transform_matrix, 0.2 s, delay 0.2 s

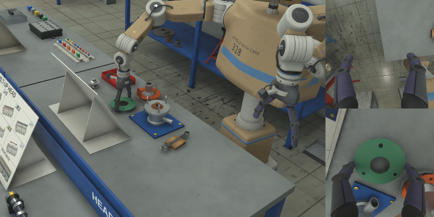R 452 -395 22, 0 0 -100, -78 -62 0, 117, tips 0 -67 147, 0 67 148. L 372 427 382, 0 0 -100, 0 -100 0, 126, tips 0 75 146, 0 -74 147. Base. Camera 1099 991 961, -45 -72 -53, -86 50 6
right matrix: 0.621 -0.784 -0.003 0.452 -0.784 -0.621 -0.003 -0.395 0.001 0.004 -1.000 0.022; gripper: 0.117; thumb: 0.000 -0.067 0.147; index: 0.000 0.067 0.148
left matrix: 1.000 0.000 -0.003 0.372 0.000 -1.000 0.000 0.427 -0.003 0.000 -1.000 0.382; gripper: 0.126; thumb: 0.000 0.075 0.146; index: 0.000 -0.074 0.147
base: 0.000 0.000 0.000

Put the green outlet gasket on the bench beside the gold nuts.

right gripper: 0.124; thumb: 0.000 -0.072 0.147; index: 0.000 0.071 0.148
left matrix: 1.000 0.000 -0.002 0.372 0.000 -1.000 0.000 0.427 -0.002 0.000 -1.000 0.382
